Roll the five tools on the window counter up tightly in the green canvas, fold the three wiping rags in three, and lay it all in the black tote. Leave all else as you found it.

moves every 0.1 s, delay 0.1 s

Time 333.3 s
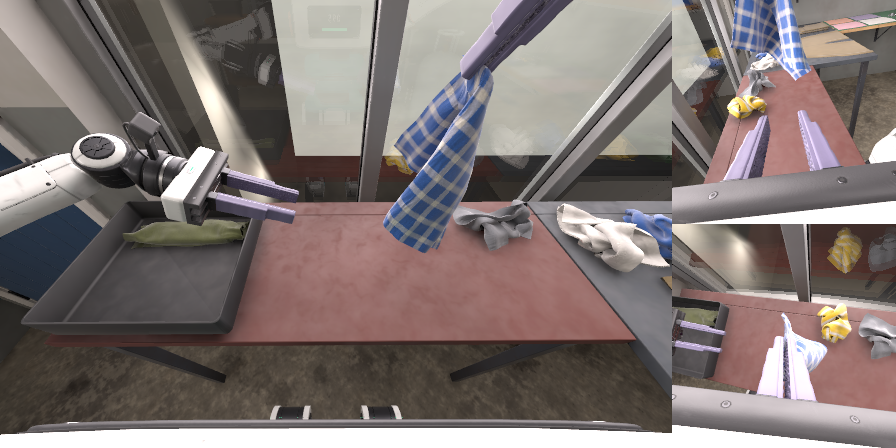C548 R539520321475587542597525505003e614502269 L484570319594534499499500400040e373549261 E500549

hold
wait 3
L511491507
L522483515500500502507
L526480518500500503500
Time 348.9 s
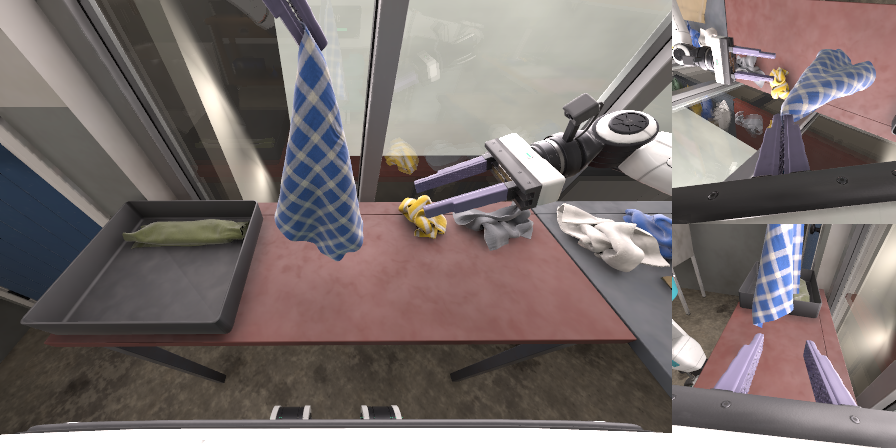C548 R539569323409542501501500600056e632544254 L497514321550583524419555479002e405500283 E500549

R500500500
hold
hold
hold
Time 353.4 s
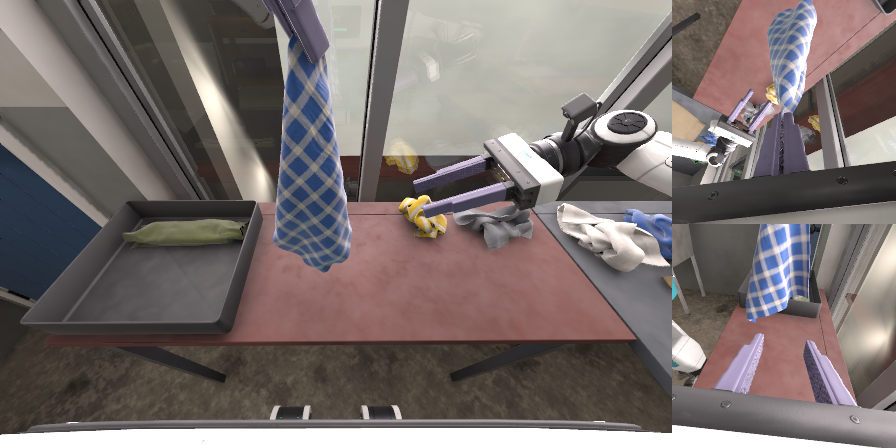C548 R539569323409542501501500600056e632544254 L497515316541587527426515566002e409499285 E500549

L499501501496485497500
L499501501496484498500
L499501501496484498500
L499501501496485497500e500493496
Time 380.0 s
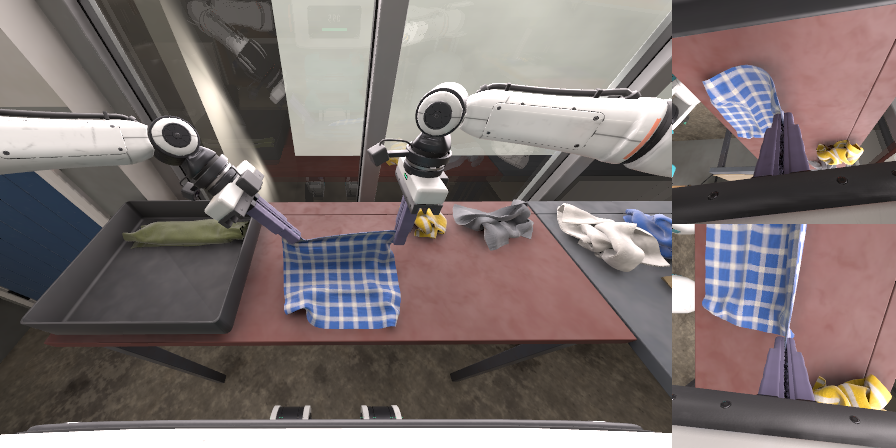C548 R536601324495599488500512599002e602528289 L480599324561579489504510599002e388522280 E500549

R501516529 L498517529e518516518
R502515528499500500500 L498515528499500502500
R502513527 L497514526499500502500
R502513527500500500500 L498513526499500503500
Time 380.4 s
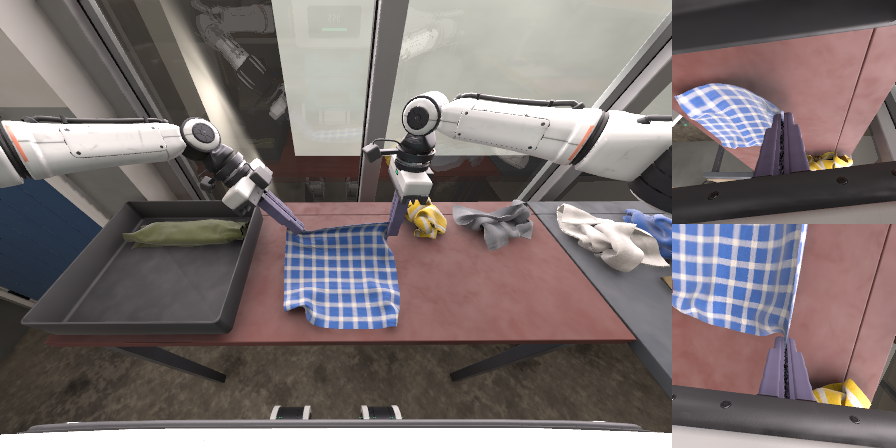C548 R536608336495599486500514599002e594533293 L480606336560579487505513599002e396529287 E500549

R502512527499500500500 L498513527499500503500
R503511526 L497513526499501503500
R503510525500501500500 L497511524499501503500
R503509520499501500500 L498508519499500503500
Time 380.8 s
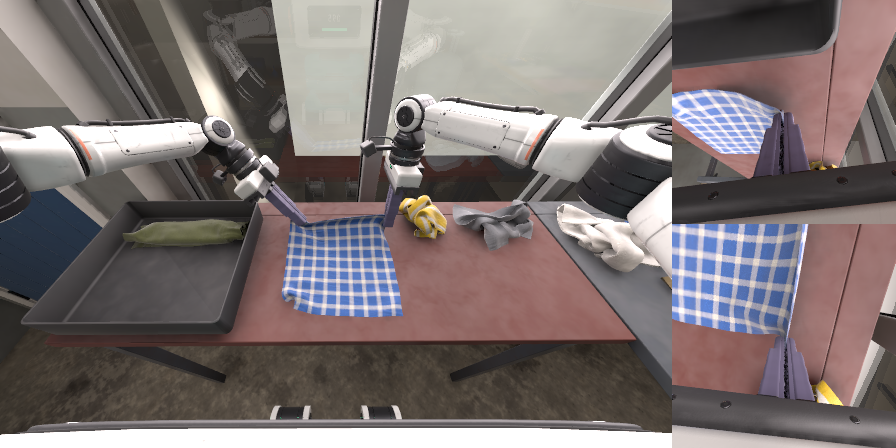C548 R536612346495599484500516599002e585537297 L480611347558580484506515599002e406534293 E500549

R503506514 L498506513499500502500
R503503508 L498503507
hold
L498501501500500502500
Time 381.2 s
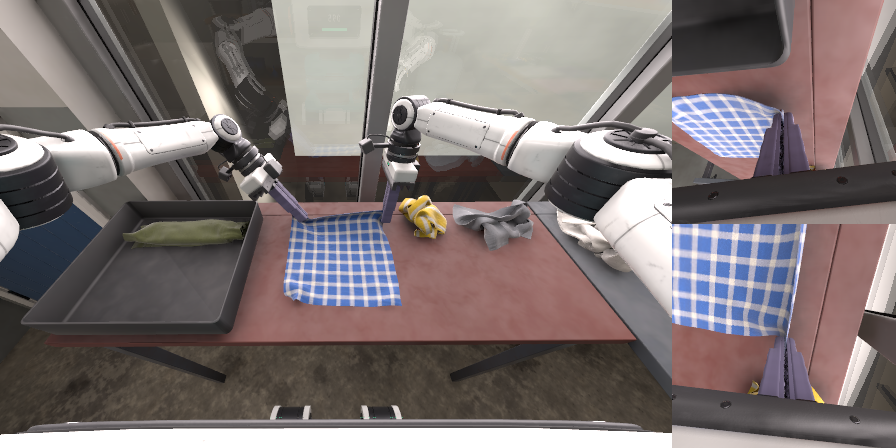C548 R536614351495598483500517598002e578539299 L480613351557581483506516599002e412538296 E500549

hold
hold
R503501501500500500510 L497500500500500501510
hold
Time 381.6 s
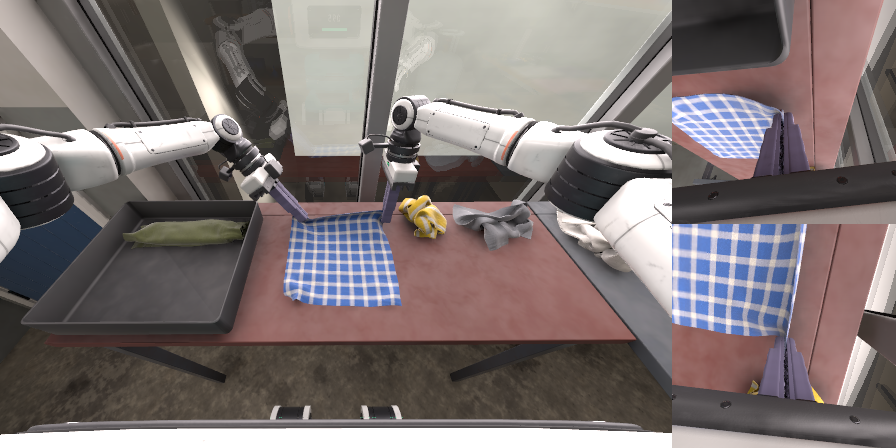C548 R536614351495598483500517599002e578539299 L480613352556581483506516599002e413538297 E500549

hold
hold
hold
hold
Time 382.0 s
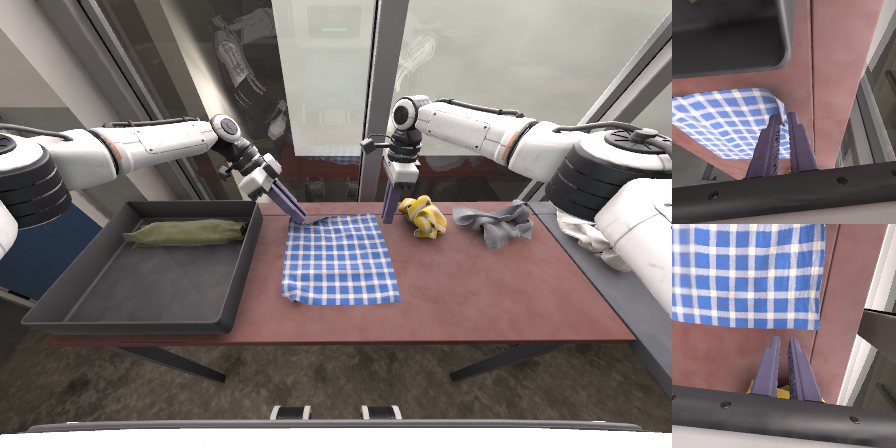C548 R537614352495598483500517598012e578539299 L479613352556581484505516599012e412538297 E500549

R500500500500500500512 L501500501500500500512
hold
L500500500
hold
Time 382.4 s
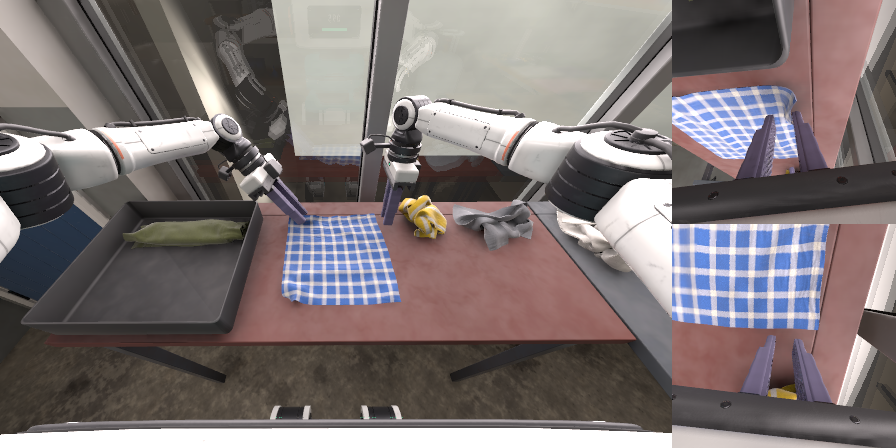C548 R537614352495598483500517598024e578539299 L480613352556581483505516599024e413538297 E500549

R500500501 L500500501
R500500503 L500500503
R500499504 L500499504e503506501
R501494505 L497494505
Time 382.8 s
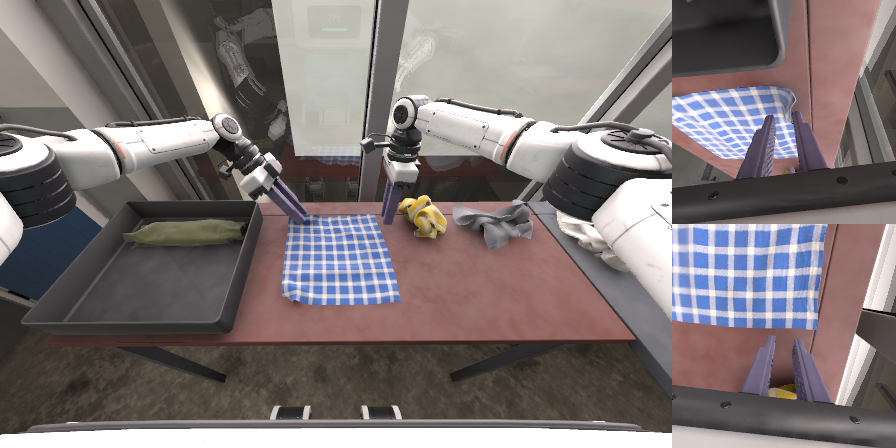C548 R537614352495598483500517598024e577539299 L480613353556581484505516599024e413538297 E500549

R502487507 L494489507
R502480508 L493483508
R502478507500500500504 L494481507500500501504
R502480503503500499500 L496482502502500506500
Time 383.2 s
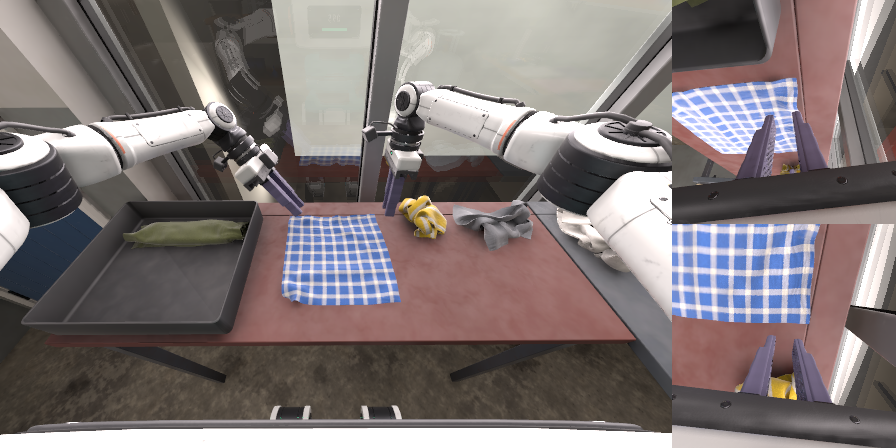C548 R537608355494598483500517598024e575537300 L477607355556581483505516599024e414538297 E500549

R501483498505500498508e515484497 L499485498505500511508
R501485494506500498500 L501486493506500514500e496468496
R501486490505500499509 L500487490505500514504
R501487486505500499500 L500487487505499514500
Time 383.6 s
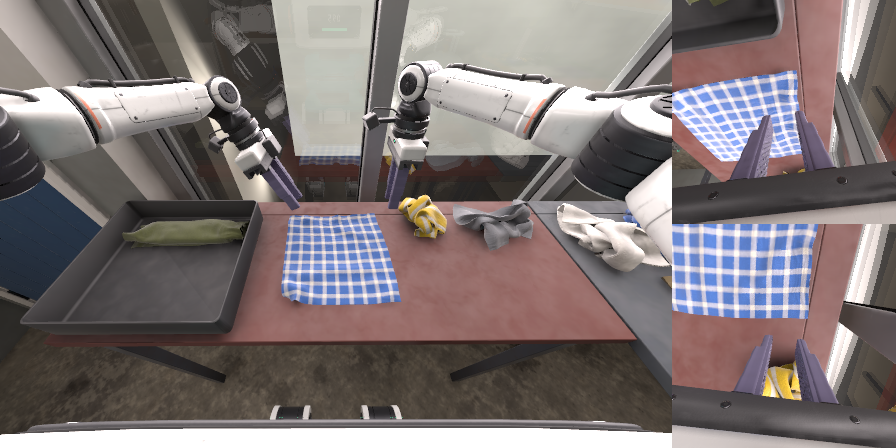C548 R538600354497599490500510599036e580531298 L477600354541590490503510599036e413528296 E500549

R500488483505500498504 L500489483505499514504
R500489479505500498500 L501489479506500514500
R501490478505500499500 L500490478505500513500
R501494486 L500494485503500507500
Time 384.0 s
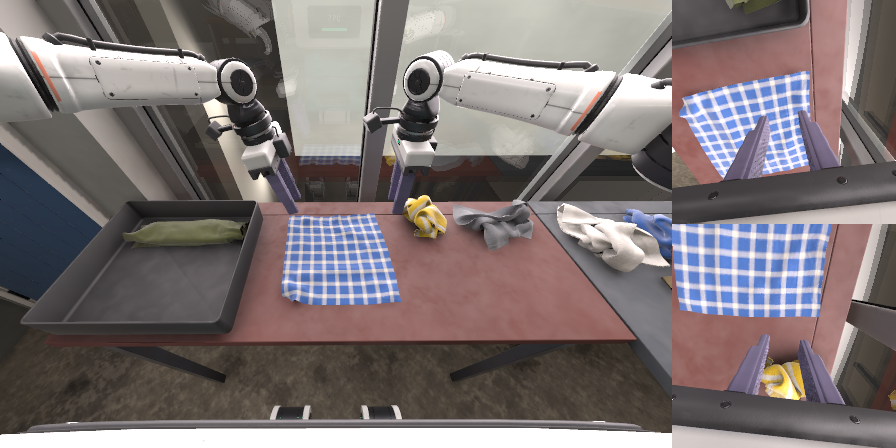C548 R538595346500600498500502600040e590526294 L477595346521598499501501600040e413515293 E500549

L500499495500500502500
R499501500
R499501500500500500500
R500500499 L501499499500500500500
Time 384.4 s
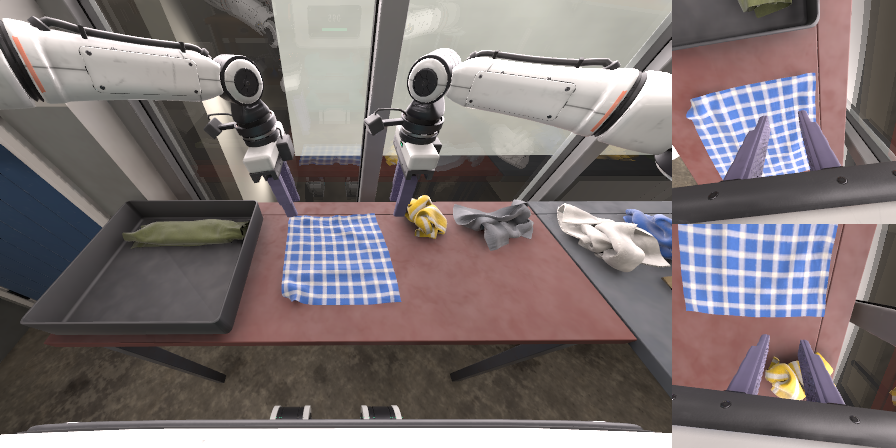C548 R538594343500600500500500600040e594525293 L477595344517598500501500600040e413511292 E500549

hold
hold
R497508485 L498508483500500502500
R494516469500499500500 L497516467500499504500e491491492
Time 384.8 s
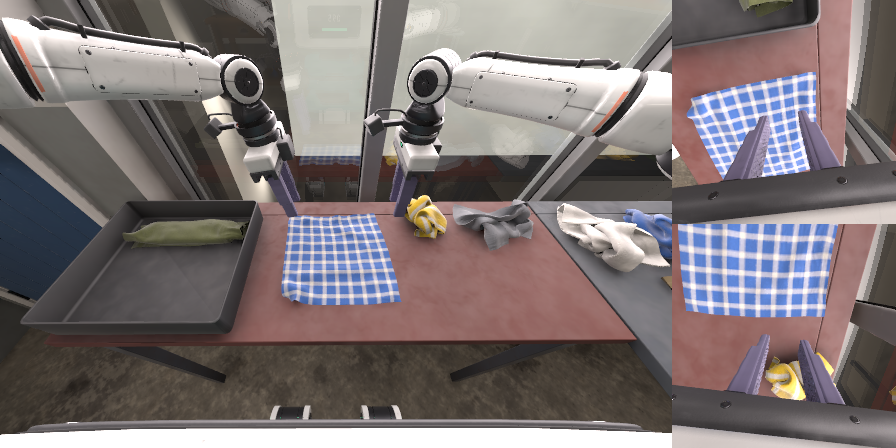C548 R538595343500600500501500600040e594525293 L477595343517599500500500600040e413511292 E500549

R494519465 L496518462500499504500e492490492
R494517468500499500508 L496517465500499505508
R494517472499499500500e506502497 L497517469499499505500
R495517475499499500500 L498516473499499504500
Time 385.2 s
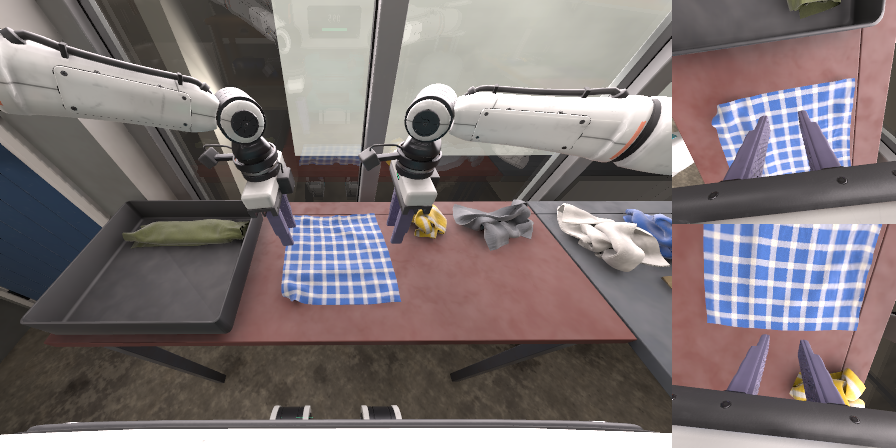C548 R535602328500600501499499600040e599527290 L475603327510600501499499600040e410507289 E500549

R496515479499499500500 L497516477500499504500
R497515482 L498515480500499505500
R498515486500499500500 L499514485499499505500
R499514490500499500500 L499514490499499504500
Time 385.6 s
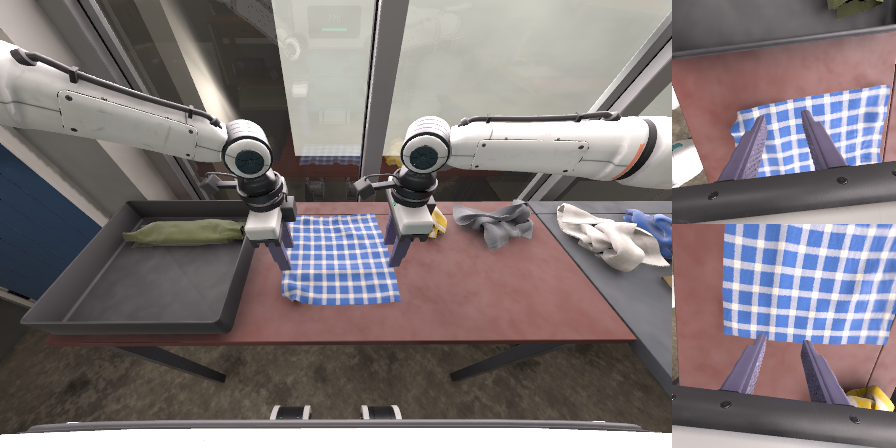C548 R533609319500600500498500600048e601529290 L474609317503600501497499600048e412505289 E500549

R499514494 L500515494
R499514496 L500514496500500501500
R500512498 L500512497
R500510498 L500510498e505503503
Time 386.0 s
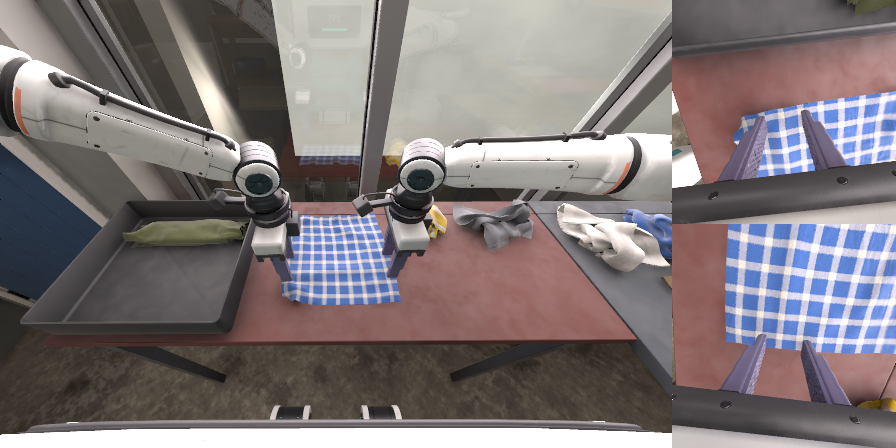C548 R533615317500600500497500600048e601532290 L474615315500600500497500600048e415507291 E500549

R500507499 L500508499e504501502
R500505500 L500505500
R500504500 L500504500
hold
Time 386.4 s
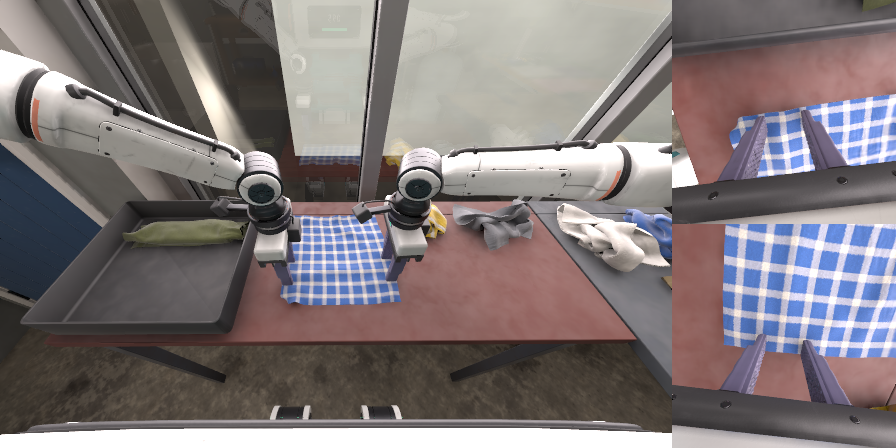C548 R533619316500600500497500600048e601534290 L474619314500600500497500600048e416508292 E500549

R500501500
R500501500500500500494 L500501500500500500495
hold
hold
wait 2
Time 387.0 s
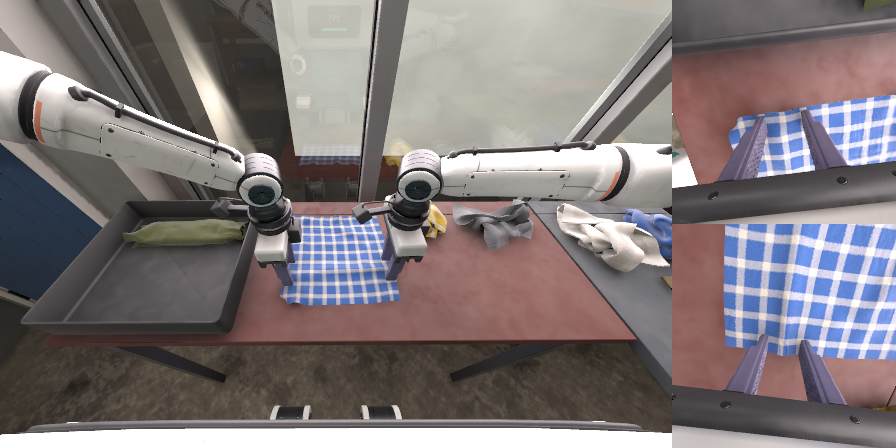C548 R533619317500600500497500600042e601534290 L474619314500600500497500600044e416508293 E500549

hold
R500501500500500500496 L500501501500500500495
hold
hold
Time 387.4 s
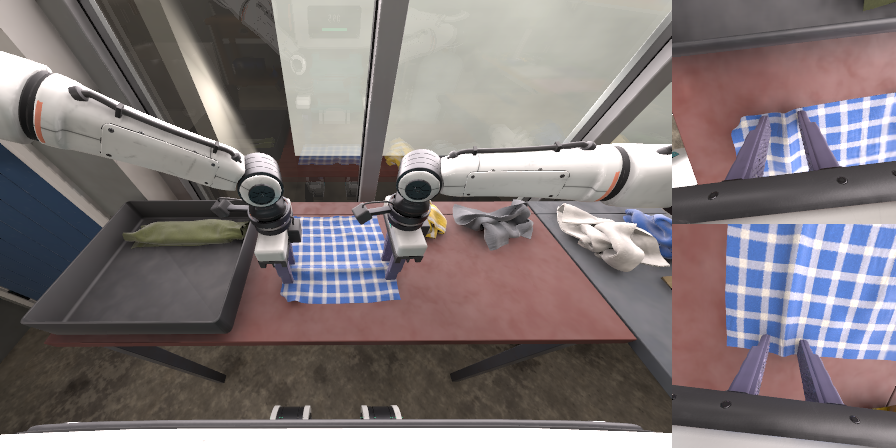C548 R533619317500600500497500600038e601534290 L474619315500600500496500600038e416508293 E500549

R500501500500500500495 L500501500500500500495
hold
R500501501500500500495 L500501500500500500496
hold
